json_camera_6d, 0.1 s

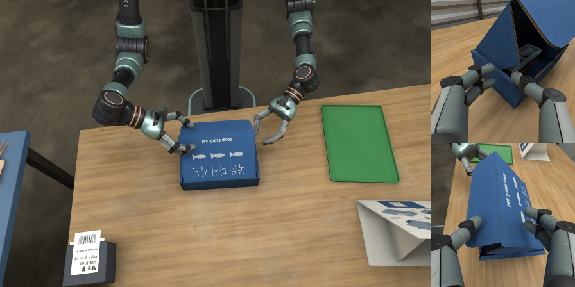R -77 -21 838, 84 30 46, -1 85 -53, 63, tips 0 -41 145, 12 39 147, -12 39 147. L 147 -23 917, -62 79 3, -74 -59 33, 24, tips 0 21 146, 12 -20 147, -12 -20 147. Base. Camera 922, -5 -44 -90
{"right": {"position": [-0.077, -0.021, 0.838], "rotation": [0.546, -0.440, -0.713, -0.012, 0.847, -0.532], "gripper": 0.063, "thumb": [0.000, -0.041, 0.145], "index": [0.012, 0.039, 0.147], "middle": [-0.012, 0.039, 0.147]}, "left": {"position": [0.147, -0.023, 0.917], "rotation": [-0.279, -0.184, -0.942, -0.737, -0.588, 0.333], "gripper": 0.024, "thumb": [0.000, 0.021, 0.146], "index": [0.012, -0.020, 0.147], "middle": [-0.012, -0.020, 0.147]}, "base": [0.000, 0.000, 0.000]}

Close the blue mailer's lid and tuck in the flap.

{"right": {"position": [-0.079, -0.022, 0.840], "rotation": [0.544, -0.442, -0.713, -0.013, 0.846, -0.533], "gripper": 0.062, "thumb": [0.000, -0.040, 0.145], "index": [0.012, 0.039, 0.147], "middle": [-0.012, 0.039, 0.147]}, "left": {"position": [0.149, -0.016, 0.923], "rotation": [-0.280, -0.185, -0.942, -0.738, -0.586, 0.335], "gripper": 0.024, "thumb": [0.000, 0.022, 0.146], "index": [0.012, -0.021, 0.147], "middle": [-0.012, -0.020, 0.147]}, "base": [0.000, 0.000, 0.000]}
